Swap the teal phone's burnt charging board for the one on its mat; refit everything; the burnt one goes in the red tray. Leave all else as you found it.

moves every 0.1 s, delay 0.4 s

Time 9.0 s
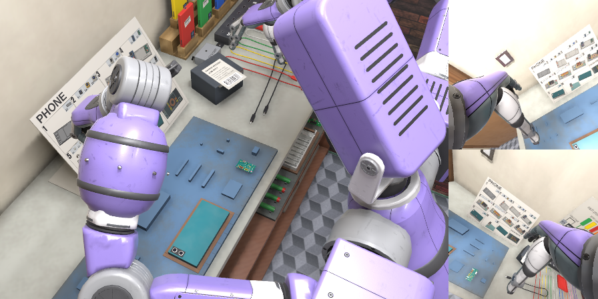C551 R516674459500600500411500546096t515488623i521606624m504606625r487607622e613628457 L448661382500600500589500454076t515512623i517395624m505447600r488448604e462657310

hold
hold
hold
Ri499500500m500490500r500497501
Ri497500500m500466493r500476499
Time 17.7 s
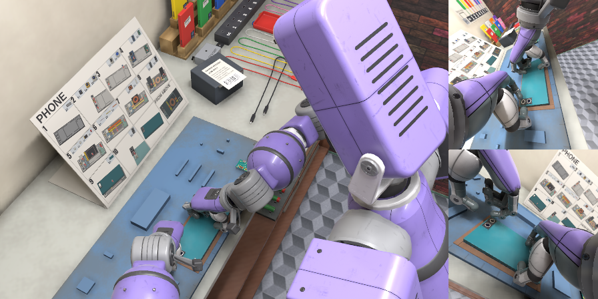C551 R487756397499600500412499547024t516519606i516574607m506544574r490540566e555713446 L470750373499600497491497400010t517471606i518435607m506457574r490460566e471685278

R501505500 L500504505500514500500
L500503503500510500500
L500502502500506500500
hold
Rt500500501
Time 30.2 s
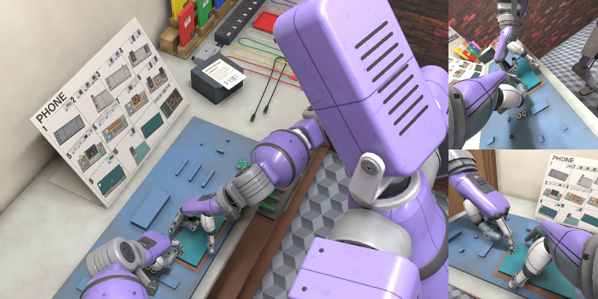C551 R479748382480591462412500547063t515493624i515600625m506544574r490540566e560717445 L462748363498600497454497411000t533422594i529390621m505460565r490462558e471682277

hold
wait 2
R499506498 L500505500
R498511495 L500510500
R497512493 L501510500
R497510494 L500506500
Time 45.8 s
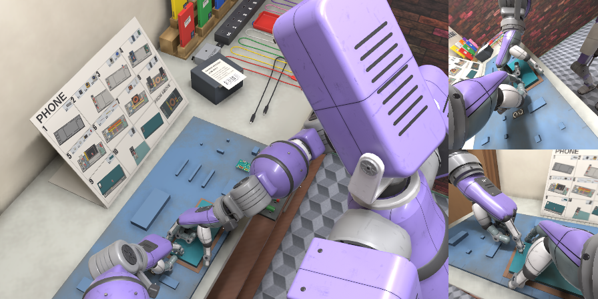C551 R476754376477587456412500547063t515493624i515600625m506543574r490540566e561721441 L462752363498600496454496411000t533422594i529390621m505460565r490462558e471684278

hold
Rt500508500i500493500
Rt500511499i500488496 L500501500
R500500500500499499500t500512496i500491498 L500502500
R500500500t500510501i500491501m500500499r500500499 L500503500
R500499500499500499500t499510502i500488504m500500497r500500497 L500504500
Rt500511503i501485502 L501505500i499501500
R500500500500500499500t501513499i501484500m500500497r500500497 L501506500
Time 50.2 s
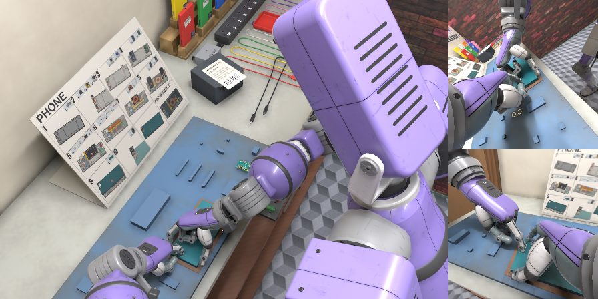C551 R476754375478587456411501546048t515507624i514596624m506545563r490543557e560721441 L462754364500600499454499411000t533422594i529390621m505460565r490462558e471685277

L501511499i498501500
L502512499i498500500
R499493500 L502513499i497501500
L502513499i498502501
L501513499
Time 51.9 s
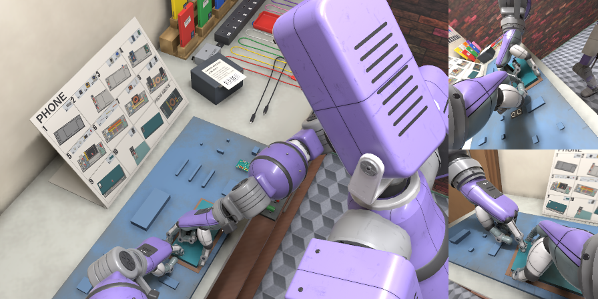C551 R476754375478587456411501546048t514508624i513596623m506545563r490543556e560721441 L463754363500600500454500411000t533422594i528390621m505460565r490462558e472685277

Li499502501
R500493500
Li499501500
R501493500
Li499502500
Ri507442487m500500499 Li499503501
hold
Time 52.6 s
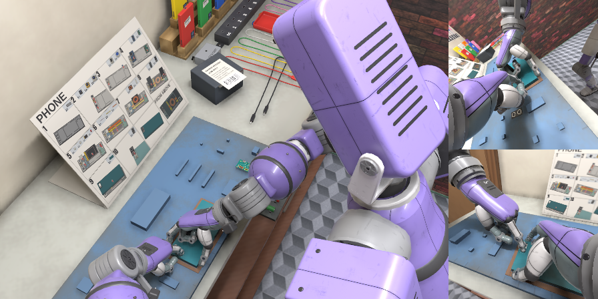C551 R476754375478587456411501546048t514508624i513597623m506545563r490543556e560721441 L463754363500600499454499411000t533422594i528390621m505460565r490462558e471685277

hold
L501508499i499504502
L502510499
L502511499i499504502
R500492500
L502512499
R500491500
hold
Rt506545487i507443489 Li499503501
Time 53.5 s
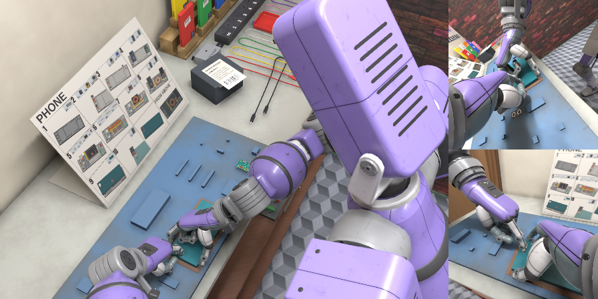C551 R476754375479587455411502546048t514509624i513598623m506545562r490543556e560721441 L463754363500600500454500411000t533422594i529390621m505460565r490462558e472685277

hold
hold
Li499502501
Rt504530489i498472490
Ri498474490
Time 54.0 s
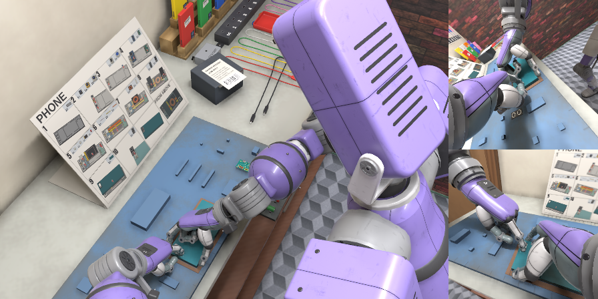C551 R477754375479587456411502546047t515509624i516597623m506545562r490543556e560721441 L463754364500600500454501411000t533422594i529391621m505460565r490462558e472686277

Li501503502
hold
R499499505
Li501502501
Li501502501
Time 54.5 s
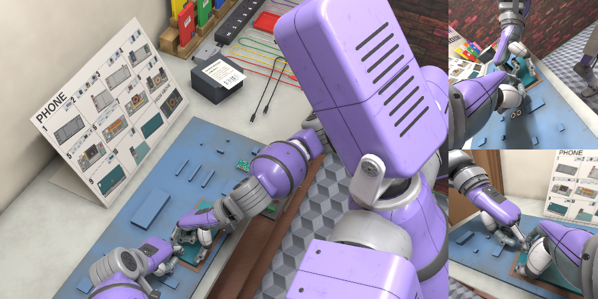C551 R477752373478587455411501545019t513523623i518569624m506545562r490543556e559720441 L463754364500600501454500411000t533422594i528391621m505460565r490462558e472686277

R500499505
hold
Rt507530490 Li502502501
Rt503520496i500486497m500499503r500499502 L500512498
Rt503492503i498511504m500498507r500498506
Rt502475502i497526502m500500508r500498508
R500499505t503472501i497532500m500500509r500499508 L501511498i501503502
R501500505t503466497i497534496m500500506
R503500503t502464494i499515497r500500502
R505500503t500462492i500501500 L502510498i499503502
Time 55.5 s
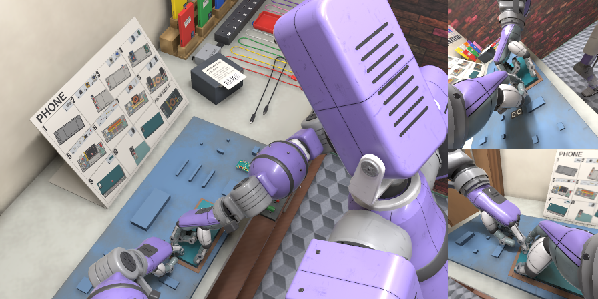C551 R476751374478587455411500545021t513521625i518571626m506543567r490541560e559720441 L463754363500600500455500411000t533422594i529390621m505460565r490462558e472686277

R506499503t499460490i500497501 L503508498i498503502
R506498503t497459489i500496501 L503507499
R507497503t495457487 L503506499i498502501
R508496503t494456485i500499500 L503506499i498503501
R508495502t492455484 L502505499
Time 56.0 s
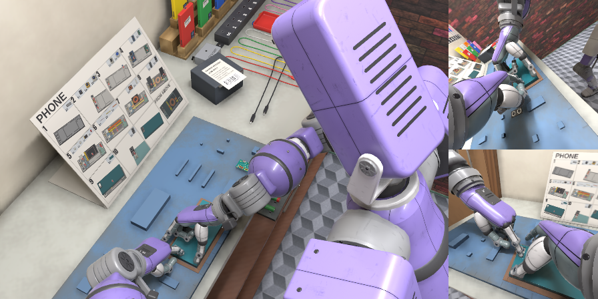C551 R475752377476587457411499546046t519512627i515603625m506543574r490541566e560720442 L462754363500600500454500411000t533422594i531388621m505460565r490462558e472686277

R508496501t490456483 Li497504501
Rt497500500
Rt500515506 Li498504502
Rt501519507 Li498506502
Rt501514505
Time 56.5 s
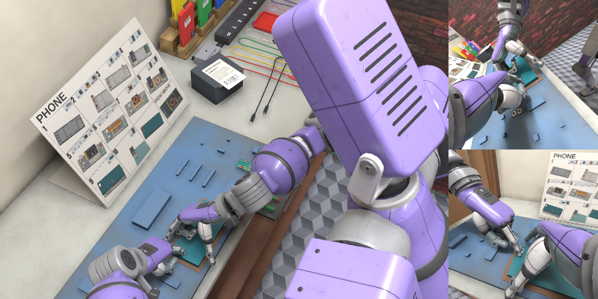C551 R477751378476587456412499547081t515475618i515600625m506543574r490541566e561720443 L463754363500600499454498411000t533422594i530388621m505460565r490462558e472685277

Rt501507502 Li498508502
hold
R499500500 Li498507503
Li498507503
Li498508503
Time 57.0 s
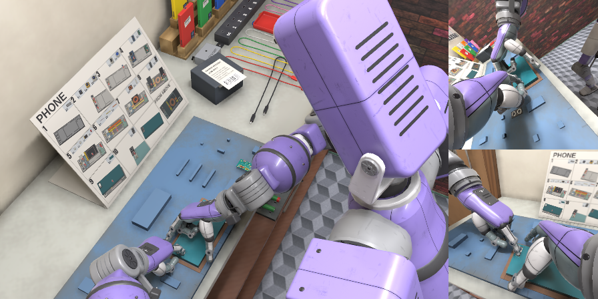C551 R477751378477587456411500546065t515492624i515600625m506543574r490541566e561719444 L463754363499600498454498411000t533422594i529388621m505460565r490462558e471685277

hold
Li498509503
hold
L499504498
L499503498
L499501498
L499500498
L498500498i499508503
L498500498
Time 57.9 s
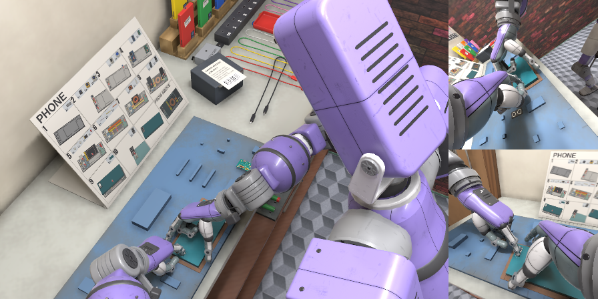C551 R477751378477587456411500546063t515493624i515600625m506543574r490541566e561719444 L463753363499600498454498411000t533422594i529390621m505460565r490462558e471685277

L499500499
L499500499
hold
L499501498i500505502
hold
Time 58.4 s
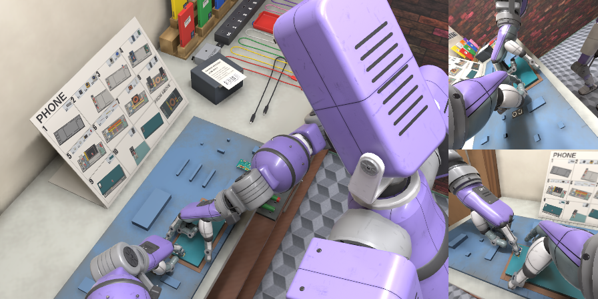C551 R477750378477587456411500546063t515493624i515600625m506543574r490541566e561719444 L463752363498600497454496411000t533422594i528391622m505460565r490462558e471685277

Li500505501
hold
Li500505501
Li500504501
Li500503501
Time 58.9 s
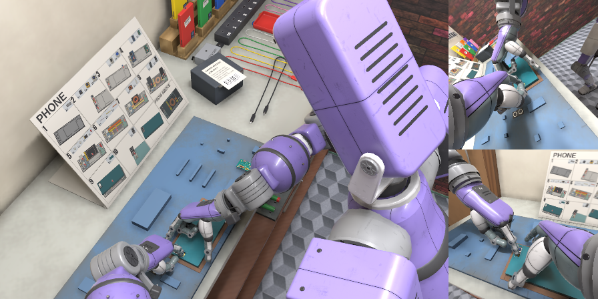C551 R477750378477587456411500546063t515493624i515600625m506543574r490541566e561719444 L463752363498600496454496411000t533422594i528392623m505460565r490462558e471684277

L499501499
L499498499i500503501e499495500
L499495500i500503501
L499493501i500502500
L498492502i500497499
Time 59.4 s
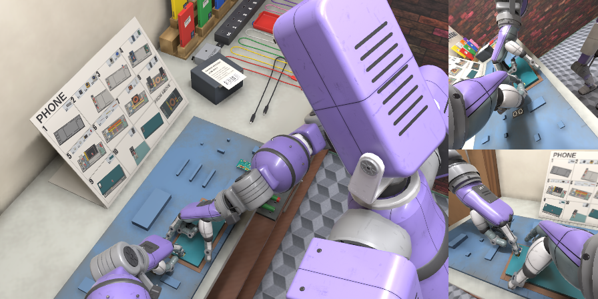C551 R477751378477587456411500546063t515493624i515600625m506543574r490541566e561719444 L463752363498600496454496411000t533422594i529392622m505460565r490462558e471684277

Li500496499
L499498501
hold
hold
hold
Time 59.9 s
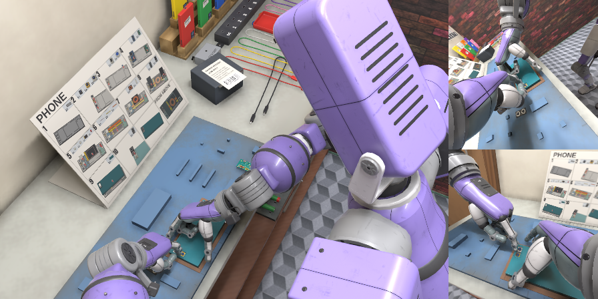C551 R477751378477587456411500546063t515493624i515600625m506543574r490541566e561719444 L462749363498600496454495411000t533422594i529394622m505460565r490462558e471682277

R501502499 L503502501496499502500
R501503498500499500500 L505503502493500504500
R500506497 L504503503
R499508496 L502504501
R498508495 L500504499
R498506497 L500502499
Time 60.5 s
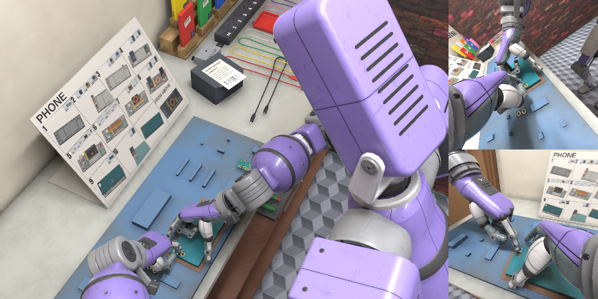C551 R477751378477587456411500546063t515493624i515600625m506543574r490541566e561719443 L462749363498600495455494411000t533422594i529390622m505460565r490462558e470682278

R499504499 L500501500
hold
hold
hold
Rt500506500i500499500
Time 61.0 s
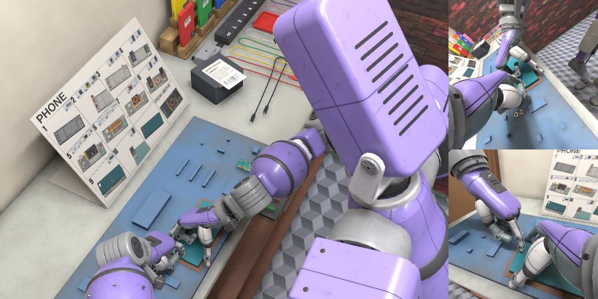C551 R477754376478587456411500545063t515493624i515600625m506543574r490541566e561721442 L463751364494599490455488412000t533422594i529390622m505460565r490462558e470682280

Rt500510499 L501501500499500500500
Rt500512496 L501502500
R500500500499500499500t500508498i500496501 L500503500
Rt499502502i500490502m500500498r500500499 L500505500
R499499500500500499500i500489502m500500497r500500497 L500506500
Rt500505502i501487501m500500497 L500507500
Rt500507500i500489500m500500497r500500497 L500509499i500499499
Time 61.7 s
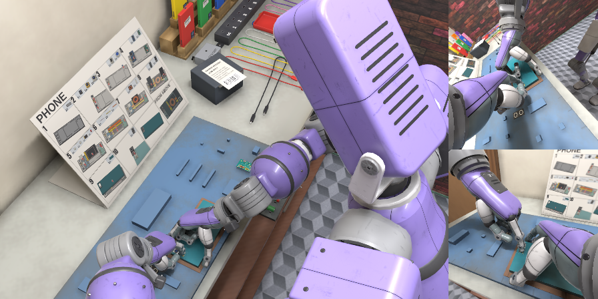C551 R477755376478587455411500545055t516501623i515600625m506543574r490541566e561721441 L464751364494599489455488412000t533422594i529390622m505460565r490462558e470682280

Rt500508500i500490500m500500497r500500497 L501510499
Rt500509500i500488500m500500497 L501511499
R500501500500500500500t500511500i500485500m500500497r500500497 L501512500i499500500
R500501500500500501500t501512500i501484500m500500497r500500497 L501512499i499499500
Rt501514500i501482501m500500497
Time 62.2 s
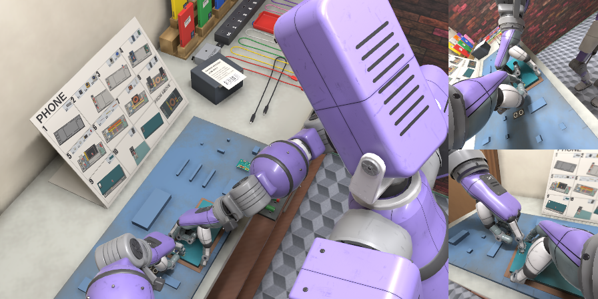C551 R476754376479587455411502545049t515504625i516593626m506543571r490541563e561720441 L463752364496600491454490412000t533422594i529391621m505460565r490462558e470683280

Rm500500497r500501498
R500501500t500513500r500501498 Li499499501
Rm500501498
hold
Rr500501499
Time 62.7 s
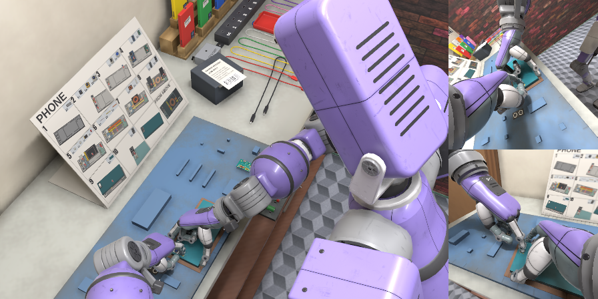C551 R477754376478587455411501545049t515505625i515594625m506544566r490541558e561721441 L463752364497600493454492411000t533422594i529391621m505460565r490462558e470684279

hold
Li499498499
hold
L502508499495499503500i498498499
L502505499495497503500
L503502498495495503500
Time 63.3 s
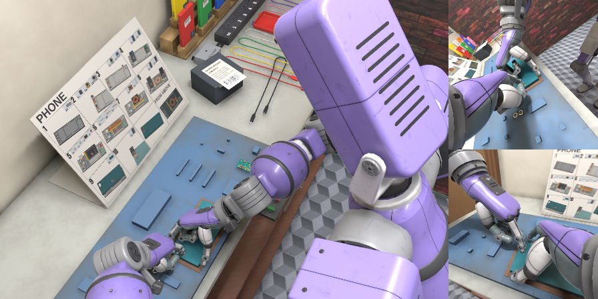C551 R477754376478587455411501546049t515505625i516594626m506545563r490542556e561721441 L463752364497600494454493411000t533422594i529391622m505460565r490462558e470684279

L503500498496494503500
L502501498498495502500
L501502498498497502500
L501503499i500499500
L501506500
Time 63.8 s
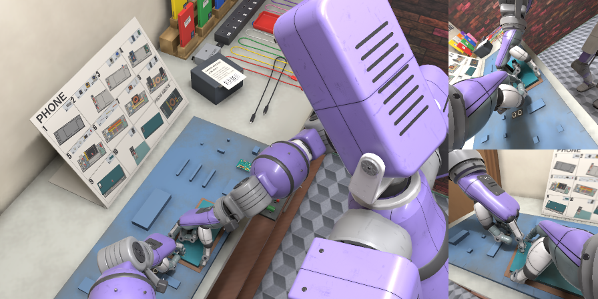C551 R477754376478587455411501546049t516505625i516593626m506545563r490543556e561721441 L464752363496600491459490409000t533422594i528390621m505460565r490462558e471683278

L500508500i501500500
L500510499
R500501500 L501511499
L501512499
L501512499
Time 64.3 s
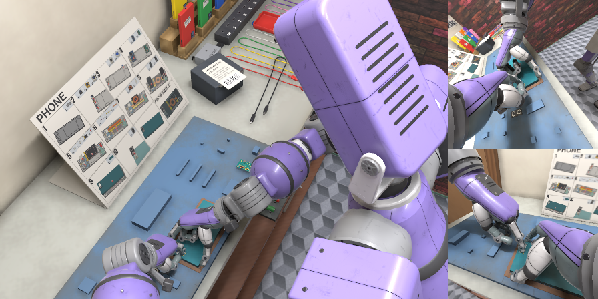C551 R477754376478587455411501546049t516505625i516593626m506545563r490543556e561721441 L465752363495599491462489408000t533422594i528390621m505460565r490462558e471683277

L501512499
hold
L502512499
L502512499495500502500
hold
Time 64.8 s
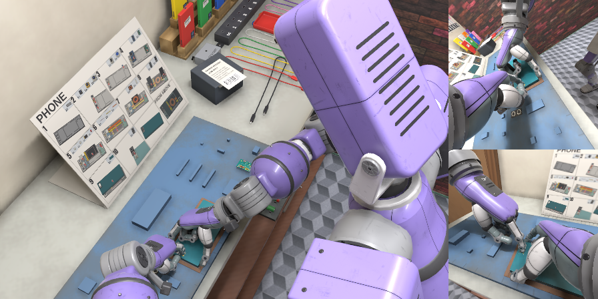C551 R477754376478587455411501546049t516505625i516593626m506545563r490543556e561721441 L464752363496600493462492408000t533422594i529390621m505460565r490462558e471683276

L501511499
L502507499494500503500
L502502500492500503500e494494509
L501498502489501505500
L501495503487502506500
L501494504487502506500
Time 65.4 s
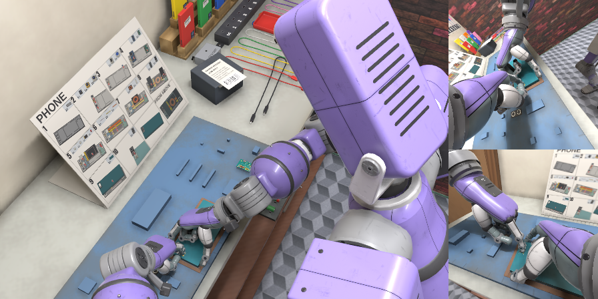C551 R477754376478587455411501546049t516505625i516593626m506545563r490543556e561721441 L464752363496600494462493408000t533422594i529390621m505460565r490462558e472683276

L501494504488502506500i501500500
L501495504489503505500
L501496503490503504500
L501499502
L501501500498500501500
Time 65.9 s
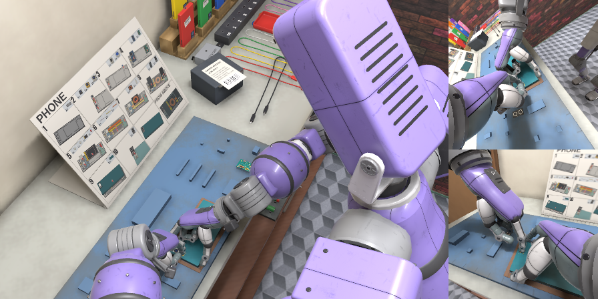C551 R477754376478587455411501546049t516504625i516593626m506545563r490543556e561721441 L465749364489597479462476411000t533422594i528390621m505460564r490462558e468680282

L500502499
hold
hold
L500504499
L500506499
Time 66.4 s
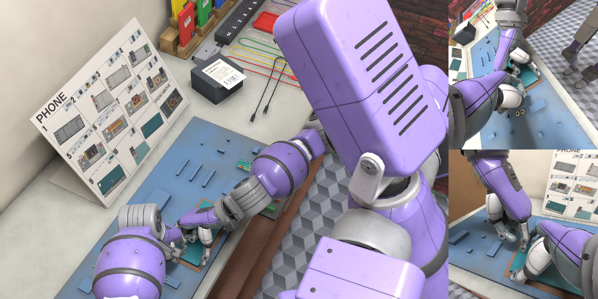C551 R477754376478587455411501546049t516504625i516593626m506545563r490543556e561721441 L465747365483593467461463416000t533422594i528390621m505460565r490462558e466678289

L500508498
L500510498
L499512498
L499512497
L500513497i500497499
L500513497
Li500496499
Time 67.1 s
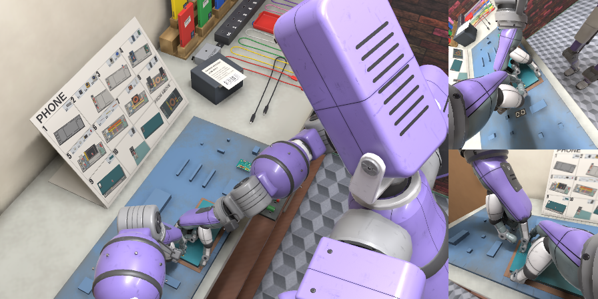C551 R477754376478587455411501546049t516505625i516593626m506545563r490543556e561721441 L465748365484594469460465415000t533422594i529392622m505460564r490462558e466679289

hold
Li499495499
Li499494498
Rt499518499i500477499
Rt500534495i502461495m500500501r500500501 Li499493497
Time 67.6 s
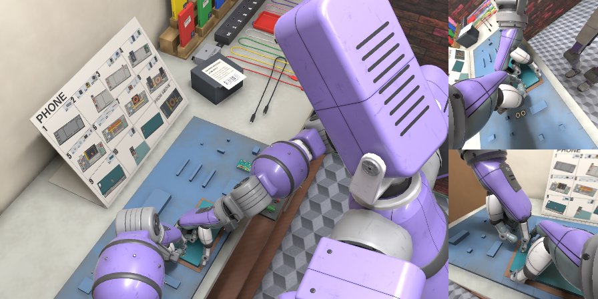C551 R477754376478587455411501546049t516505625i516593626m506545563r490543556e561721441 L465748365485595471460467414000t533422594i529393622m505460564r490462558e466679288

Rt502548489i504448488 L500512498
Ri504447488m500501500 Li499493497
R500501499t502548489r500501500 Li499493498
R500500499i504446488m500500499 L500512498
R500499500r500500499
R499498500501501501500e498499501 Li500491497
R498496499
R498495498 Li500489496
R498494498
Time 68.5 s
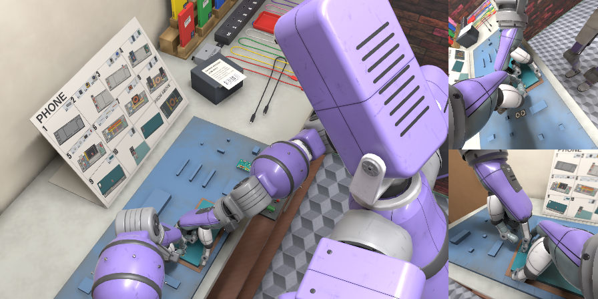C551 R477754375478587455411501545048t515507625i514595625m506545563r490543557e561721441 L465748365485595471460468414000t533422594i529393622m505460564r490462558e466679288

Li499489495
R499493498
Li499489495
R498493498t503545489i502443487 Li499488495
hold
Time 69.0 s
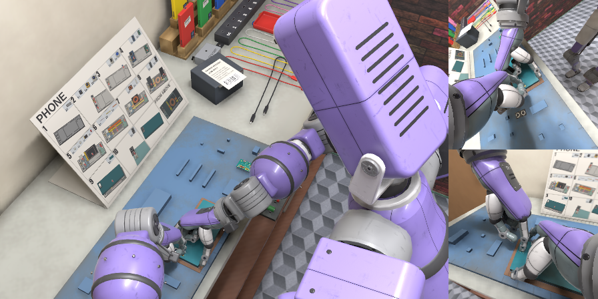C551 R477754376478587456412502547048t516507625i518595625m506545563r490543556e560721441 L465748365485595471460468414000t533422594i529393623m505460565r490462558e466679288

hold
R499493499
R500493500
hold
R500492501 Li498488495
hold
Li498487495
hold
R499496500t506543489i502444488
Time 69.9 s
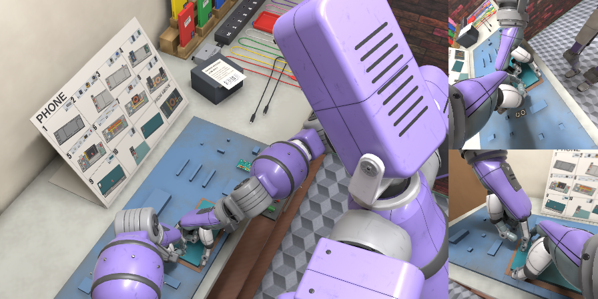C551 R477754376479587456411502546047t516509625i517596625m506545563r490543556e561721441 L465748365485595471460468415000t533422594i529392622m505460564r490462558e466679288

Rt505534494i501457495 Li499487494
R499498500t501512500i499485501 L501511500i499486494
R498499500t500499500i500501500 L501510500
R498500501t500499500i501502500 L501507500i499486493
Rt500499500i501502500 L501505500
Rt500499500i501502500 L501503501
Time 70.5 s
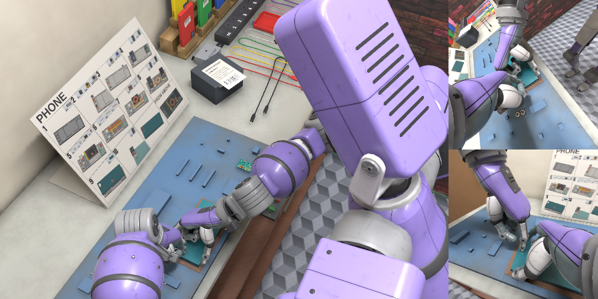C551 R478753376478587456411501546046t515509625i518594625m506545563r490543556e561720442 L465748365485595471459468415000t533422594i529391622m505460564r490462558e466679288

R499498502t500495500i500504500m500500502r500499502 L501500501i500487494
R502494506503500499500t501488500i499506500m500499505r500499505 L501497502i500489494
R504490510506500497500t501487499i498503500m500500506r500499505 L501494503i501489494
R506491513510500495500t501492499i498500500m500500506r500499506 L501489503i501489494
R507494514513500494500i498498500m500500506r500499505 L501486501501500500500i501493496
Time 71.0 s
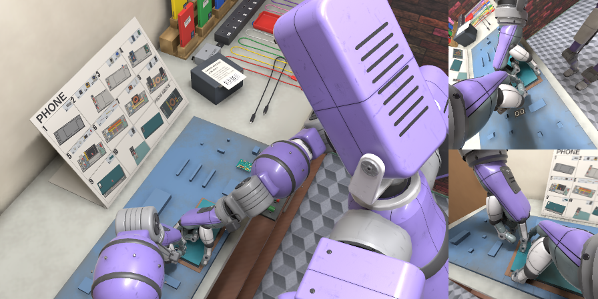C551 R477753376477587456411500546051t514505625i518597625m506545563r490543556e561721442 L465748364484594469460465415000t533422594i528389621m505460564r490462558e466679288

R506496513514500493500m500499505r500499504e485490502 L499487491504500498500i501508504
R506498512514500493500r500499503e484490501 L497490481508501496500
R506499511514500493500 L496496473512501493500i500510505
R505500511513500494500r500500501 L496502469514502492500e520499456
R505501510512500494500 L496506470513502492500
